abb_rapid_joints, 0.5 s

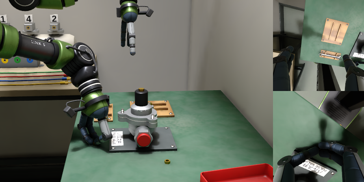R joints -41 -15 84 -42 -75 -74, 312 -117 3, 0 0 -100, -62 79 0, 0, tips 0 -8 128, 12 9 131, -12 8 131. L joints 13 -6 110 42 -105 94, 419 223 203, 0 -1 -100, 11 -99 1, 126, tips 0 75 145, 12 -74 147, -12 -74 147. Torso joints 815. Base. Camera 366 -1021 457, 6 95 -32, 100 -6 0
T_ROB_R: MoveAbsJ [-40.5,-15.0,83.7,-41.6,-75.1,-73.9], vmax, fine, tool0;
T_ROB_R: g_MoveTo 0.0;
T_ROB_R: Set_thumb [0.0,-7.7,128.0];
T_ROB_R: Set_index [11.5,8.6,130.8];
T_ROB_R: Set_middle [-11.5,7.7,130.5];
T_ROB_L: MoveAbsJ [12.6,-6.2,110.2,41.7,-104.6,94.5], vmax, fine, tool0;
T_ROB_L: g_MoveTo 126.1;
T_ROB_L: Set_thumb [0.0,75.4,145.4];
T_ROB_L: Set_index [11.5,-74.0,146.9];
T_ROB_L: Set_middle [-11.5,-74.0,147.1];
Set_torso [815.5];
Set_base [0.0,0.0,0.0];

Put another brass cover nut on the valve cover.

T_ROB_R: MoveAbsJ [-40.5,-16.5,88.8,-41.1,-77.8,-76.3], vmax, fine, tool0;
T_ROB_R: Set_thumb [0.0,-2.7,125.4];
T_ROB_R: Set_index [11.5,3.0,128.1];
T_ROB_R: Set_middle [-11.5,3.1,128.1];
T_ROB_L: Set_index [11.5,-73.9,147.0];
T_ROB_L: Set_middle [-11.5,-73.0,147.2];
Set_base [0.1,0.0,0.0];
